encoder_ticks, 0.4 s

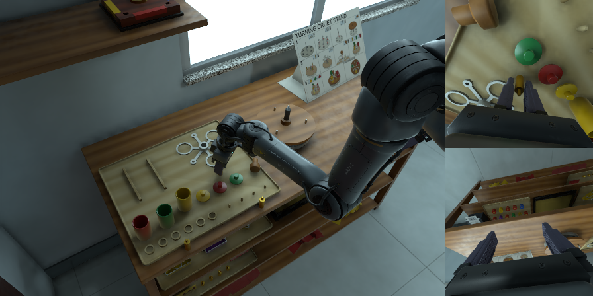R joints -35 19 -16 135 -12 -71 17, 287 -158 144, 40 14 -91, -34 94 0, 94. L joints -1 1 25 91 22 -81 5, 393 472 39, 11 14 -98, -79 61 0, 24. Torso joints 567. Base. Camera -324 625 923, 67 -15 -73, -22 -98 0
1653,2261,1871,3581,1917,1240,2238,94,2036,2057,2335,3086,2304,1127,2105,24,567,0,0,2048

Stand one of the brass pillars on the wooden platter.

1653,2260,1871,3581,1917,1240,2238,94,2034,2060,2332,3094,2306,1119,2106,0,567,0,0,2048
